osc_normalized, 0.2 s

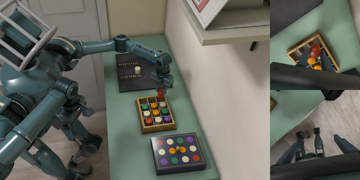R 319 -150 1093, 0 0 -100, 0 -100 0, 110. L 555 289 925, 0 0 -100, 95 -31 -1, 33. Base. Camera 712 -618 1865, -22 66 -71, 95 30 -1

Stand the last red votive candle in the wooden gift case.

[0.000, 0.000, 0.000, 0.000, 0.000, 0.000, -1.00, 0.003, 0.001, -0.019, 0.000, 0.000, 0.000, 0.51, 0.000, 0.000, 0.000]
